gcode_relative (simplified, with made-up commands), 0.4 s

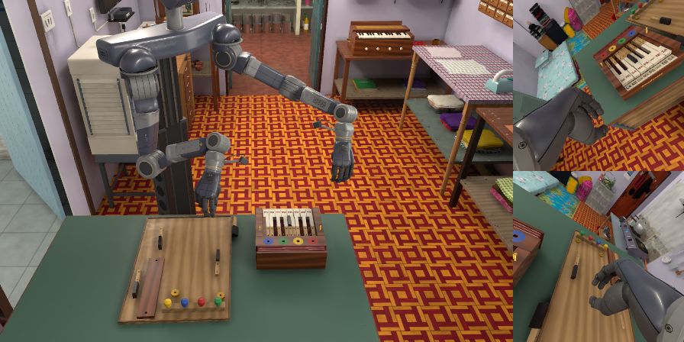R 430 -231 966, 3 -8 -100, 44 -89 8, 20, tips 15 29 125, 24 64 126, 6 65 126, -10 40 66, -22 39 59. L 647 198 991, -13 5 -99, -64 76 12, 20, tips 15 -29 124, 21 -64 125, 4 -64 126, -12 -65 122, -28 -67 109. Base. Camera 1282 -954 1890, -55 62 -56, 75 67 0

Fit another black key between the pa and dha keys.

T1 G91 G1 X-40.4 Y-38.4 Z-19.6 A0.1 B-0.5 C-21.7 S20.3
T2 G91 G1 X0.0 Y0.0 Z0.0 A0.0 B0.0 C0.0 S19.7
